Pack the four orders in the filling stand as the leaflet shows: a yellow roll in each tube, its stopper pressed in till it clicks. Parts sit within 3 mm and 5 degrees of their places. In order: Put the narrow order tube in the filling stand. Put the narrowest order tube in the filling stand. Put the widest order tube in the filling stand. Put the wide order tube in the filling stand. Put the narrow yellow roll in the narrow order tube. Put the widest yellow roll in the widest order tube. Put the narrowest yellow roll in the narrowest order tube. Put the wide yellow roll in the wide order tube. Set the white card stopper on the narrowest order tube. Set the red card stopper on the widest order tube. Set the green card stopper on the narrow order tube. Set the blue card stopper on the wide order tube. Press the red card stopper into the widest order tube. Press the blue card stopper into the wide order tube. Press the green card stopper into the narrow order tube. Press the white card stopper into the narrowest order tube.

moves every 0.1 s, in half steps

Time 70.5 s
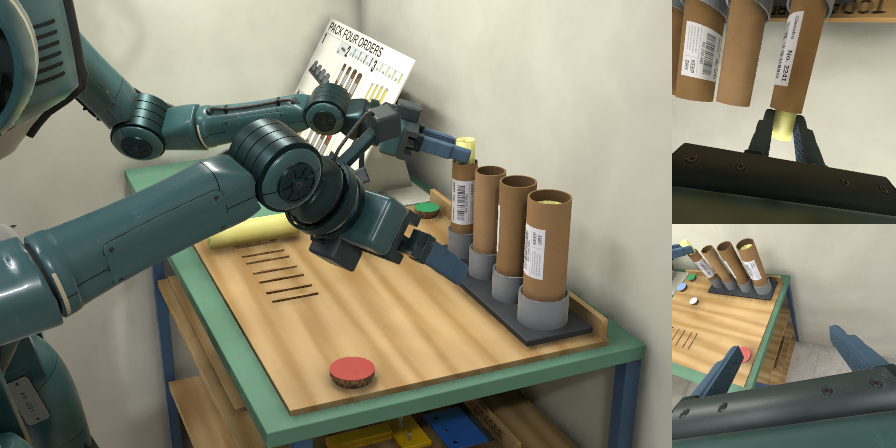C523 R517606469554564554571500429110e423585403 L547624599594532492509500600025e423615619

hold
hold
hold
hold
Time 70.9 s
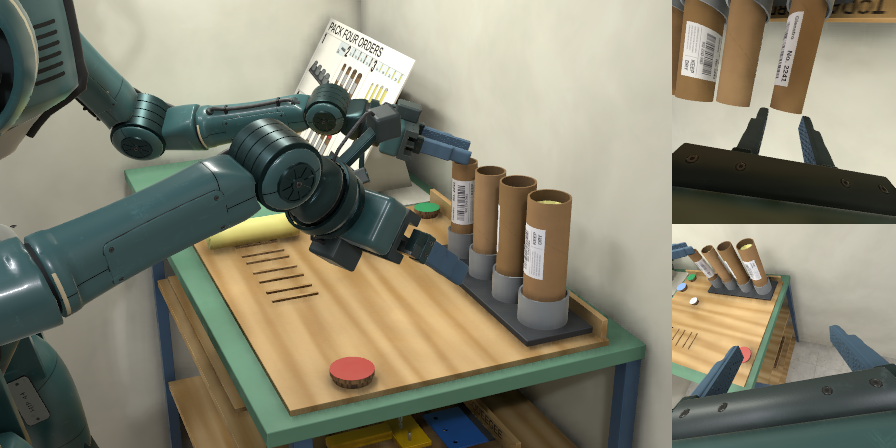C523 R517606469554564554571500429110e423585403 L547624599594532492509500600040e423615619

hold
hold
L469492502506500500517
L436488508514502504500
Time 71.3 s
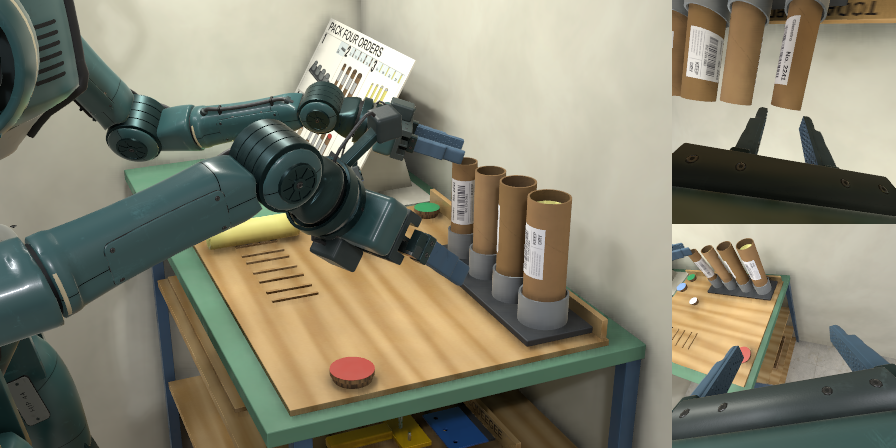C523 R517606469554564554571500429110e423585403 L543623599594533492509497600047e420616619

L414494514537508509500e440492560
L407506515561516515500
L404516516572522519500
L409520516575526523500
